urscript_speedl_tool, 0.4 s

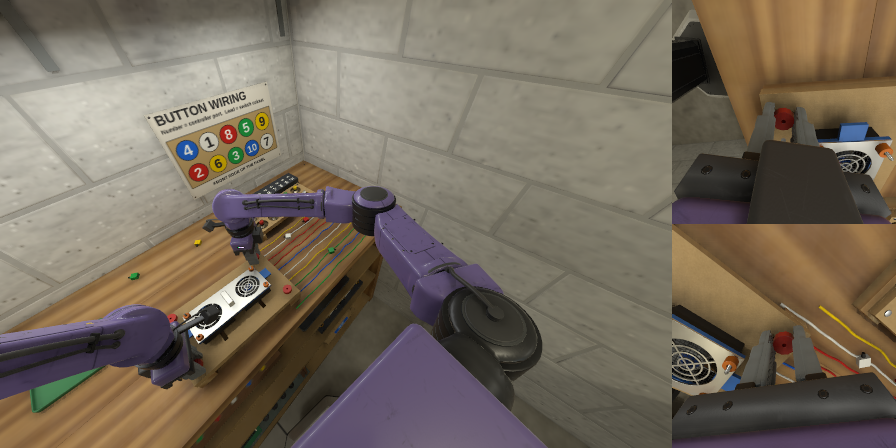R -251 568 402, 0 100 0, -12 0 99, 24. L -308 568 114, 0 100 0, -54 0 84, 23. Base. Camera 630, 0 72 69, 100 0 0

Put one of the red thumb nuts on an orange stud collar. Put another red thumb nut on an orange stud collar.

speedl(in_tool([-0.001, -0.015, -0.094, 0.00, 0.00, -0.40]), a=5) # right
rq_move(255) # right
speedl(in_tool([-0.006, 0.012, -0.093, -0.01, 0.00, -0.22]), a=5) # left
rq_move(254) # left
set_base([0.000, 0.000, 0.000])
